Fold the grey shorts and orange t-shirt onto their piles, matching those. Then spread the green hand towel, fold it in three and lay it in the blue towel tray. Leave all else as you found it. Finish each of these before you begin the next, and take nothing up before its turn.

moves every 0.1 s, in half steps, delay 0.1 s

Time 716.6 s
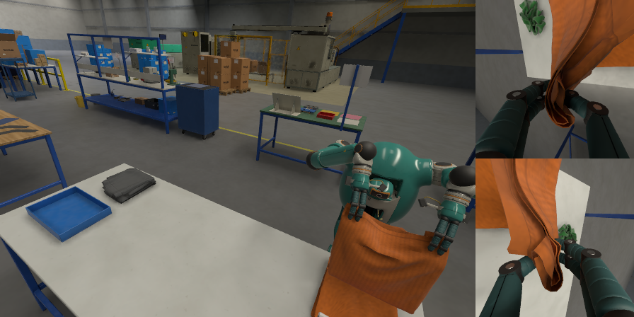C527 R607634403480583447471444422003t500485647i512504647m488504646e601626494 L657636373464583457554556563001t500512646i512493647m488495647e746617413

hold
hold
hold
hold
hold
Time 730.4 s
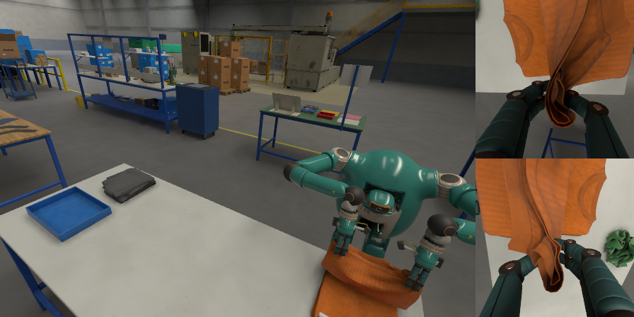C527 R607681407492597478466476409002t500484647i512504646m488504646e570637481 L658682376485597482564524573001t500512647i512493647m488495647e741636381

R506500510 L506500510 B507500500
R508500509 L507500508 B505500500
R505500509 L505498509 B504500500
R501500506 L502498508
R501500502 L501500502 B501500500
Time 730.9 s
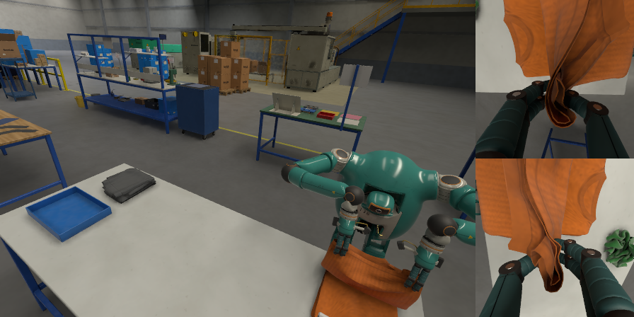C527 R606681407492597478466476409002t500484647i512504646m488504646e569637480 L658682376485597482564524573001t500512647i512493647m488495647e740636378

R503500501500500500500 L501500502
R504500502 L502500503 B502500500
R503500505 L502500503 B503500500
R501500506 L502500503 B503500500
R503500505 L504500507 B504500500
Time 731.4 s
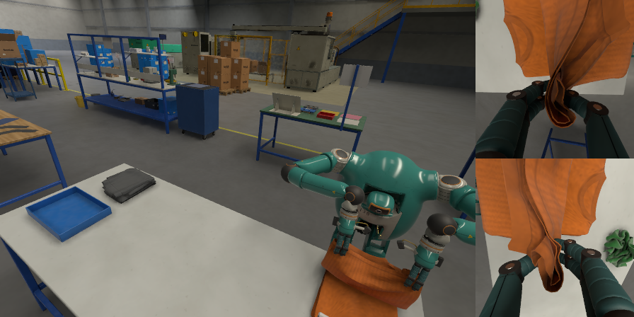C527 R607681407492597478466476409002t500484647i512504646m488504646e568637479 L658682376485597482564524573001t500512647i512493647m488495647e740636377

R505498509e498492504 L506500510 B505500500
R506500510 L506500510 B506500500
R506500510 L506500510 B507500500
R507500512 L507500512501500502500 B507500500
R508500514 L509500511 B508500500
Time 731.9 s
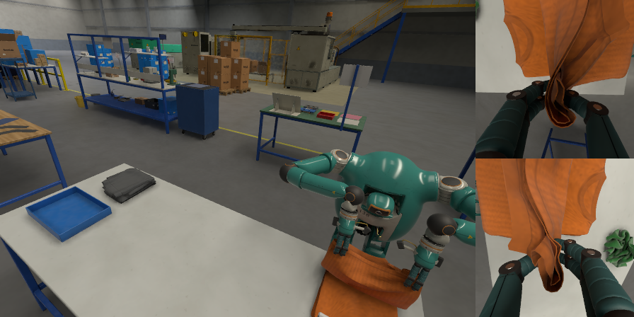C527 R606681407492597478466476409002t500484647i512504646m488504646e565636477 L658682376485597482564524573001t500512647i512493647m488495647e740637374

R509500515 L511500514 B509500500
R511500514 L509498515e507490500 B509500500
R509502515 L507500516 B509500500
R510500517 L510500517 B510500500
R510500517 L513500518 B510500500
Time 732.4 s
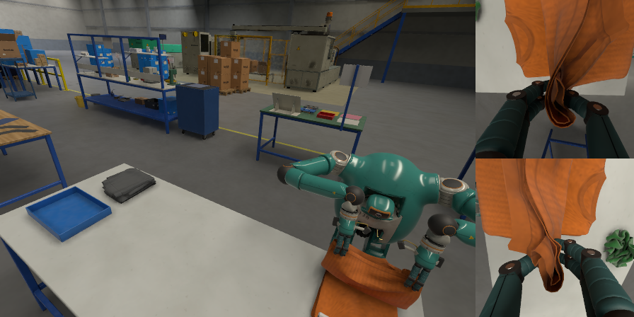C527 R607681407492597478466476409002t500484647i512504646m488504646e562636475 L658682376484597482564524573001t500512647i512493647m488495647e740636370

R512500516 L512500516 B511500500
R510500517 L510500517 B511500500
R511500519 L510500517 B511500500
R511500519 L511500519 B510500500
R511498519 L511498519 B510500500
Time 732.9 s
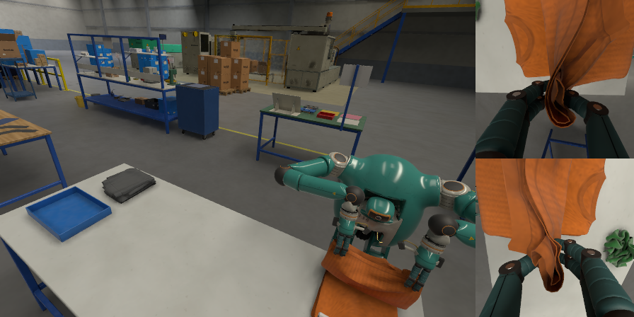C527 R607681407492597478466476409002t500484647i512504646m488504646e558636471 L658682376484597482564524573001t500512647i512493647m488495647e739635365

R510500517 L510498517 B511499500
R512500516 L510500517 B511499500
R509500515 L509500515 B510500500
R509500515 L509500515 B509500500
R512500516 L512500516 B509500500
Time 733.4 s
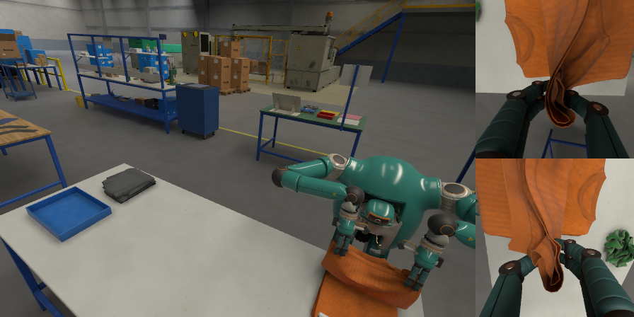C527 R606681407492597478466476409002t500484647i512504646m488504646e555636467 L658682376484597482564524573001t500512647i512493647m488495647e737635361

R509500515 L509500515 B508500500
R507500512 L507500512 B508500500
R507500512 L507500512 B507500500
R506498510 L507500512 B506500500
R506500510 L506500510 B506500500
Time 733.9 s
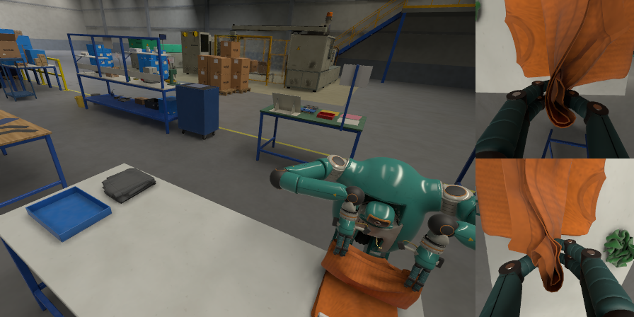C527 R607681407492597478466476409002t500484647i512504646m488504646e553636464 L658682376484597482564524573001t500512647i512493647m488495647e736635357

R505500509 L505498509 B505500500
R503500505 L504500507 B504500500
R503500505 L503500505500498500500 B503500500
hold
R501500502 L501500502 B501500500
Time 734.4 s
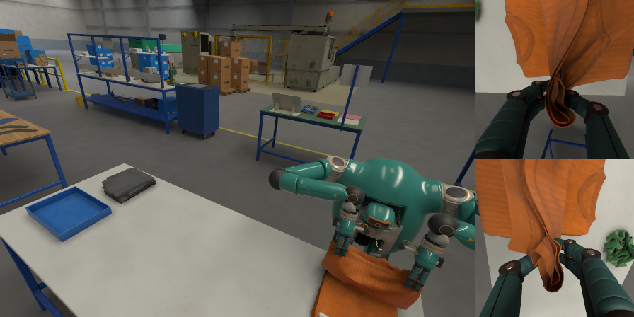C527 R607681406492597478466476409002t500484647i512504646m488504646e552636463 L658682375484597482563524574001t500512647i512493647m488495647e735635356

hold
hold
hold
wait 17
R498502497502500499500 L498502497502500499500
R495506491505502497500 L495506491505498497500
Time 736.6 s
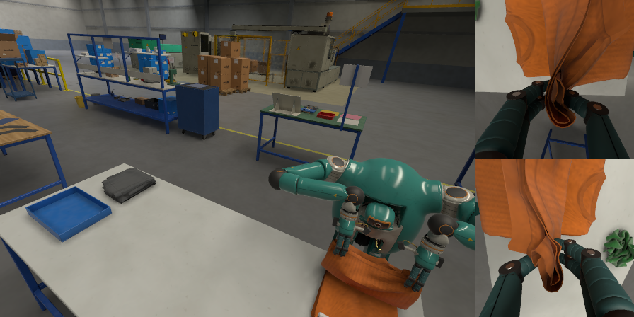C527 R606681406492597478466477409002t500484647i512504646m488504646e552636462 L658682375485597482563524574001t500512647i512493647m488495647e735635355

R492512486510502497500 L492512486508498493500
R489514481511502496500 L489514481509498492500
R487516478513504495500 L487516478511498491500
R484516477515504494500 L487518478513496490500
R484518477515504494500 L486518476513496490500
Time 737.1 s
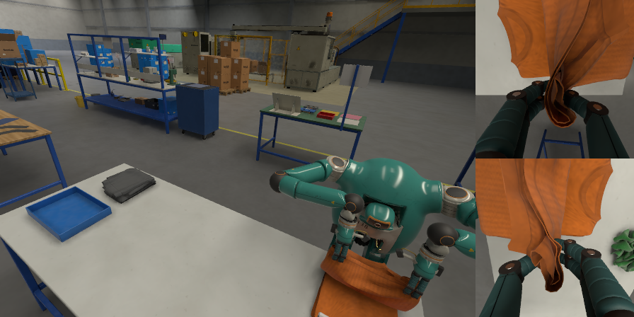C527 R603685401496599489462489408002t500484647i512504646m488504646e553638459 L655686371492599491562512577001t500513647i512493647m488496646e731638355

R487520478513504495500 L487518475511498491500
R487520478513504495500 L488520477511498491500
R486518476515504494500 L487520478512496488500
R486520476515502494500 L486520476512496488500
R487520478515504494500 L486520476513496490500
